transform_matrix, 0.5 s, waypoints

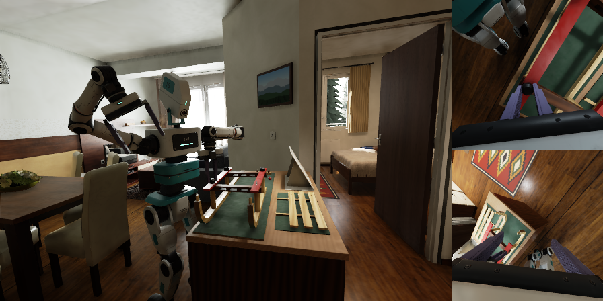R 407 -435 445, 26 32 -91, -60 -69 -42, 128. L 383 -51 199, 0 0 -100, 50 86 0, 30. Base. Camera 1105 -858 504, -60 79 -14, 80 60 -5
right matrix: 0.759 -0.595 0.263 0.407 -0.651 -0.687 0.322 -0.435 -0.011 -0.416 -0.909 0.445; gripper: 0.128
left matrix: -0.865 0.502 0.005 0.383 0.502 0.865 0.001 -0.051 -0.004 0.003 -1.000 0.199; gripper: 0.030
base: 0.000 0.000 0.000

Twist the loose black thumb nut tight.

right matrix: 0.753 -0.602 0.265 0.407 -0.657 -0.683 0.319 -0.435 -0.011 -0.415 -0.910 0.445
left matrix: 0.001 1.000 0.003 0.383 1.000 -0.001 0.008 -0.050 0.008 0.003 -1.000 0.199; gripper: 0.001
